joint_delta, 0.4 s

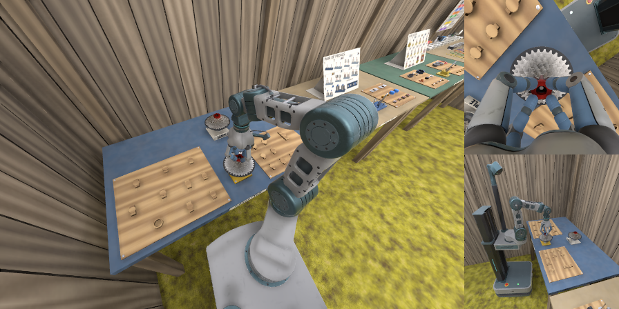R joints 41 -59 -9 125 0 64 -87, 437 -28 129, 0 0 -100, -26 97 0, 28, tips 0 -23 156, 23 0 157, 0 24 156, -23 0 155. Torso joints 551. Base. Camera 12 139 673, 62 -19 -76, -30 -95 0

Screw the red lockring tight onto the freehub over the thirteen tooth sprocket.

R443577474530503496978494t500502499i493500497m500496499r503500499 B500500500
